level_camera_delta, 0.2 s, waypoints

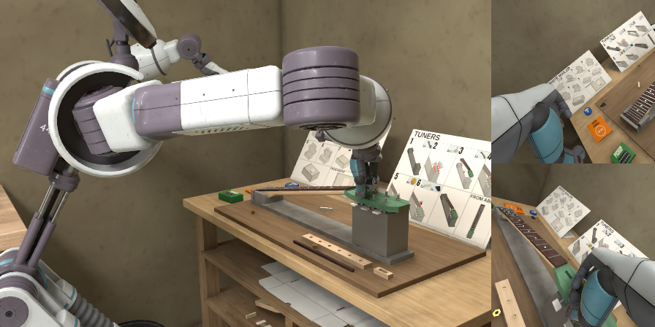R 302 398 1291, 3 100 6, 48 -7 88, 0, tips 25 44 133, 27 71 136, 8 54 85. L -82 215 1881, 1 100 0, -94 1 -35, 42, tips 22 -16 147, 21 -101 148, 9 -55 93. Base. Camera 566, -1 23 97, 100 4 0

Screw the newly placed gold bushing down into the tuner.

R499500499499527500500t501507497i501493496m501500496 L500500500t499499500i500500500m500500499 B500500500
